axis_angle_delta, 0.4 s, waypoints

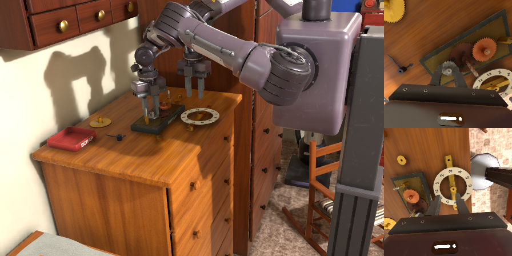R 466 -96 101, 0 0 -100, -100 1 0, 36. L 586 11 53, 0 0 -100, -51 -86 0, 28. Base. Camera -125 1020 574, 43 -79 -43, -89 -46 -4

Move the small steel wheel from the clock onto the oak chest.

right position: 0.0 0.0 0.0
left position: 0.0 0.0 0.0; gripper: 0.1
base: 0.0 0.0 0.0
